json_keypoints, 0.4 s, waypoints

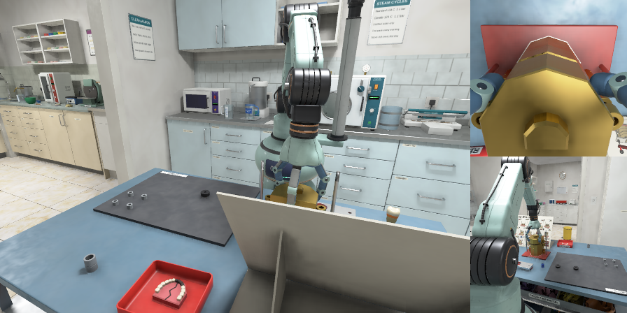R 554 146 987, 1 -1 -100, 50 87 -1, 82, tips 0 -50 146, 42 23 146, -42 23 147. Base. Camera 1071 222 1262, -86 -39 -32, -41 91 0
{"arm": {"points": [552.8, 148.0, 1107.3, 529.1, 102.1, 987.6, 579.3, 190.3, 986.9], "thumb": [0.0, -50.3, 146.4], "index": [42.4, 22.8, 146.5], "middle": [-42.2, 22.5, 146.5]}, "base": [0.0, 0.0, 0.000]}

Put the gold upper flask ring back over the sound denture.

{"arm": {"points": [551.9, 146.3, 1096.7, 532.7, 108.4, 976.4, 575.5, 183.7, 977.0], "thumb": [0.0, -30.8, 143.5], "index": [16.8, 6.3, 139.5], "middle": [-17.2, 6.0, 139.5]}, "base": [-0.9, 0.2, 0.000]}
